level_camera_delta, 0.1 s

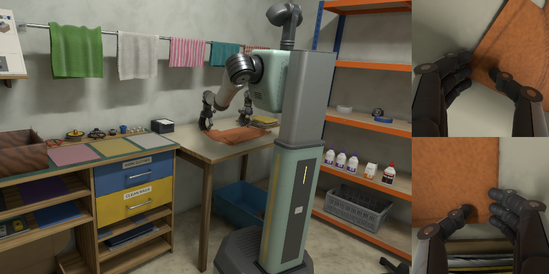R 337 507 2056, -1 100 0, -70 -1 72, 24, tips 0 -22 145, 23 20 147, 0 20 146, -23 19 146. L 29 507 1878, 0 100 0, 70 0 -71, 23, tips 0 21 145, 23 -20 146, 0 -19 147, -23 -20 146. Base. Camera 1286, 2 29 96, 100 -6 0

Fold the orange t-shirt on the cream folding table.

R501504499500500500501t500500500i500500500m500500500r500501501 L500505499500500500502t500501500i500500500m500500500r500500500 B500500500
